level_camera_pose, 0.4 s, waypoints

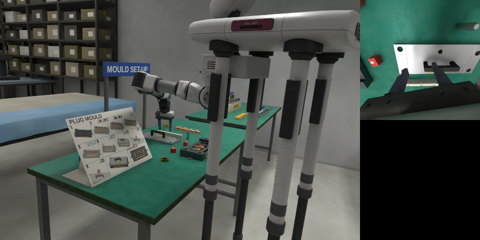R -74 433 1635, 5 99 15, -97 0 25, 60. Base. Camera 523, 1 22 98, 100 -6 0
R481608659505599515403500525060 B500500500

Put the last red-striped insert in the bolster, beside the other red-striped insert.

B510458500
